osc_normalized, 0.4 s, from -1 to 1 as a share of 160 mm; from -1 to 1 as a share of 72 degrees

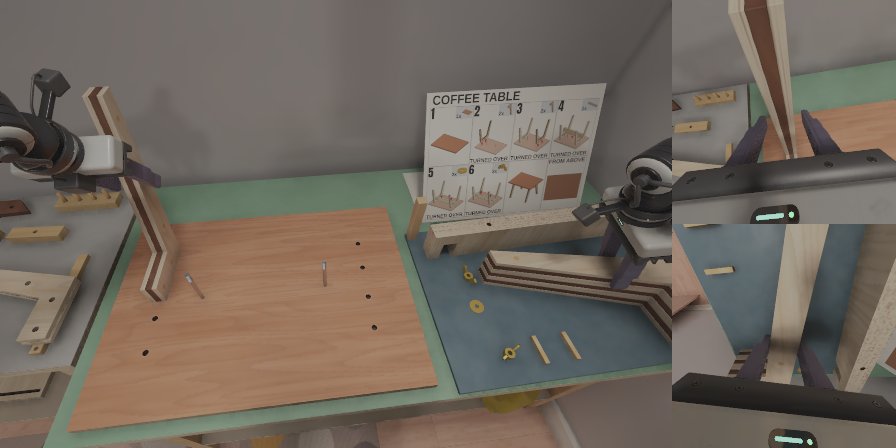R 462 -528 88, -4 -34 -94, 99 -11 0, 47. L 577 372 209, 58 6 -82, 10 -99 0, 62. Base. Head 0 50. Camera 147 0 595, 65 0 -76, 0 -100 0

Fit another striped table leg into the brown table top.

[-0.001, -0.001, 0.000, -0.001, 0.007, -0.001, 0.42, -0.182, -0.111, 0.295, 0.000, 0.000, 0.000, 0.03, 0.000, 0.000, 0.000, 0.000, 0.000]
